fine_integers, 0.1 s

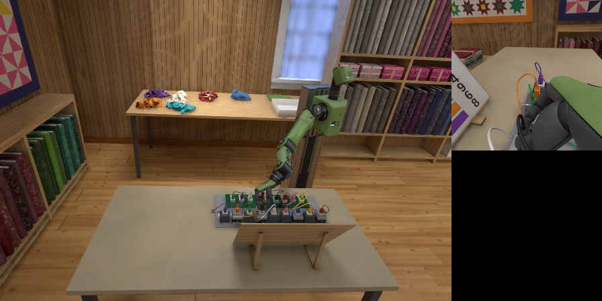R 528 -759 934, 53 -26 -81, -37 -93 6, 5, tips 16 33 124, 16 61 125, 7 45 63, -10 43 56. Base. Camera 1412 -1366 1801, -80 36 -47, 38 92 6
52803,-75861,93445,27873,-5061,8828,510,1563,3262,12392,1604,6064,12519,681,4480,6300,-1008,4284,5551,0,0,0

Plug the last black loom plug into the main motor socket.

52799,-75886,93307,27914,-5221,8758,0,1663,4562,11992,1804,4664,12019,678,4487,6301,-1004,4202,5606,0,0,0
